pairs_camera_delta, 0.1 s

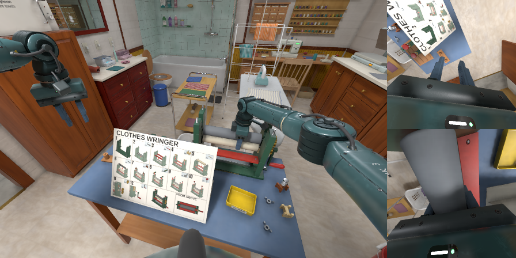R 214 67 721, 1 78 63, -26 61 -75, 48. L -371 -29 482, -2 79 62, -84 32 -43, 34. Base. Camera 626, 0 -79 -62

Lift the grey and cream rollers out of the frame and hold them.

R: position x=+0 y=+1 z=-1 rotation rx=-0.1 ry=+0.0 rz=+0.1 grip=-40 | L: position x=+0 y=+0 z=+0 | base forward=+0 left=+0 turn_left=+0.0
